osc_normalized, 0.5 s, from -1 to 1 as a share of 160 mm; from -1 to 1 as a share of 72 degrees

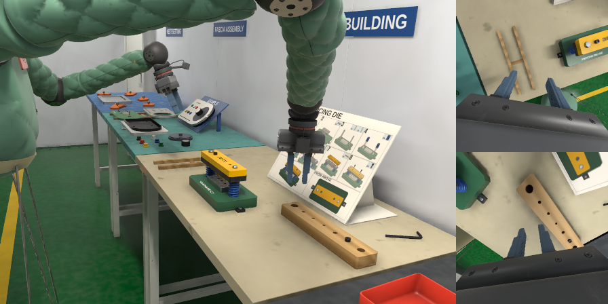R 754 -298 995, -1 0 -100, 86 -52 -1, 26. L 660 296 1083, 34 -22 -91, -55 -83 0, 60. Base. Camera 141 -1060 1315, 46 85 -26, 88 -46 4

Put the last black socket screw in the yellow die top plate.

[0.086, -0.420, -0.040, 0.003, 0.002, 0.283, 0.52, 0.000, -0.002, 0.001, 0.000, 0.000, 0.000, -0.09, 0.000, 0.000, 0.000]
